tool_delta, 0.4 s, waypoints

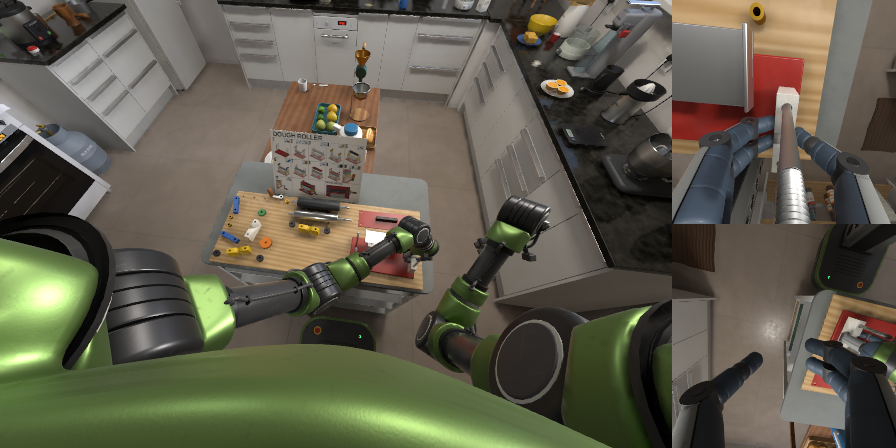R 490 662 268, 0 100 0, -99 0 -17, 46, tips 0 -32 145, 12 31 147, -12 31 147. L 304 840 291, -1 100 0, 98 1 -18, 15, tips 0 16 145, 12 -16 146, -12 -16 146. Base. Head 8 62. Camera 1825, 0 88 47, 100 0 0

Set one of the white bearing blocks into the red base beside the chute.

R500500500500500500501t500500500i500500501m500500501 L500500515500500500485t500489496i500509497m500509496 B500500500
